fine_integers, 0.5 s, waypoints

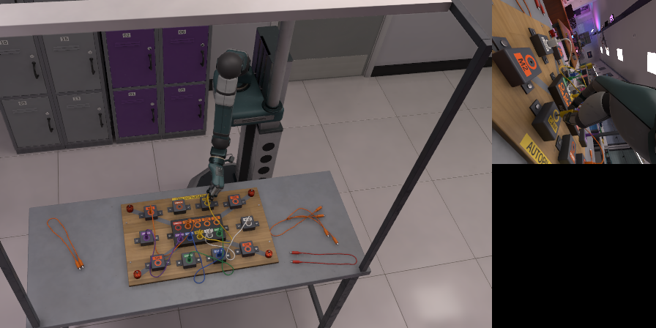R 272 466 76, 48 27 -83, -5 96 28, 1, tips 15 35 125, 16 57 126, 6 44 65. Base. Camera 619 1688 1846, -24 -59 -77, -96 25 10
27206,46554,7564,275,26066,3982,94,1539,3479,12514,1602,5738,12643,643,4408,6547,0,0,0

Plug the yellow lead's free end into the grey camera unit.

27244,46671,7281,261,26074,3984,0,1644,4478,12216,1736,4781,12349,639,4390,6535,-5,0,2
